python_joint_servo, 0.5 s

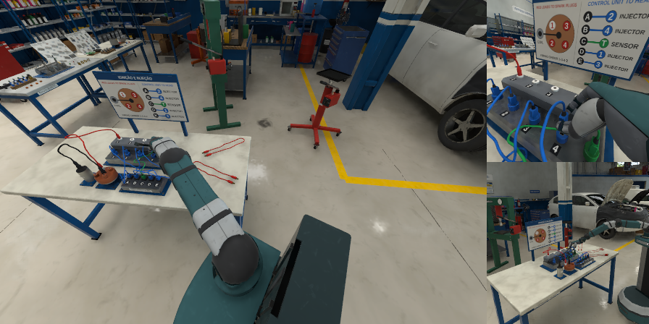R joints 23 74 46 6 46, 852 -299 924, 55 24 -80, 52 -85 10, 5, tips 16 33 124, 16 61 125, 7 45 62. Torso joints 673. Base. Head -61 46. Camera -21 103 1626, 34 -60 -72, -87 -49 0
arm.servo_j([0.402, 1.294, 0.796, 0.098, 0.804])
arm.gripper.move(0.005)
arm.move_thumb(0.016, 0.033, 0.124)
arm.move_index(0.016, 0.061, 0.125)
arm.move_middle(0.007, 0.045, 0.062)
torso.move(0.673)
base.move(0.000, 0.000, 0.000)
head.move(-1.057, 0.805)

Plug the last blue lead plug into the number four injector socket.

arm.servo_j([0.403, 1.329, 0.719, 0.191, 0.808])
arm.gripper.move(0.000)
arm.move_thumb(0.016, 0.044, 0.121)
arm.move_index(0.017, 0.050, 0.122)
